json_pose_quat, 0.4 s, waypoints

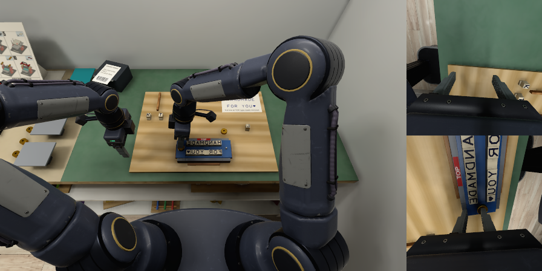R 413 82 877, -12 15 -98, -99 -2 12, 29. L 391 260 899, 0 0 -100, 100 0 0, 82. Base. Head 0 58. Camera 42 2 1496, 54 0 -84, 0 -100 0
{"right": {"position": [0.413, 0.082, 0.877], "rotation": [0.011, -0.706, 0.702, 0.099], "gripper": 0.029}, "left": {"position": [0.391, 0.260, 0.899], "rotation": [0.001, 0.706, 0.708, -0.002], "gripper": 0.082}, "base": [0.000, 0.000, 0.000], "head": [0.000, 1.004]}

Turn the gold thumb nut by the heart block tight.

{"right": {"position": [0.398, 0.089, 0.872], "rotation": [0.009, -0.706, 0.702, 0.095]}}
